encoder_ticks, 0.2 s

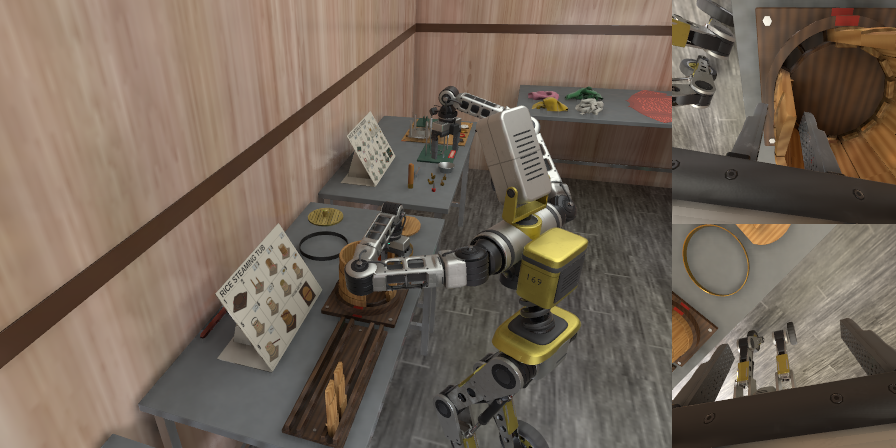R joints 135 23 -123 52 -51 106 -158, 516 -232 402, 0 0 -100, 0 -100 0, 110. L joints 82 54 -74 121 -89 101 -6, 370 201 154, 0 1 -100, 96 30 0, 34. Torso joints 388. Base. Camera -597 1200 1117, 68 -54 -50, -64 -77 -4
3581,2308,646,2639,1472,3252,255,110,2978,2660,1210,3427,1032,3202,1978,34,388,0,0,2048

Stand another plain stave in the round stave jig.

3581,2309,646,2640,1472,3252,256,110,3006,2654,1229,3420,1066,3231,1983,34,388,0,0,2048
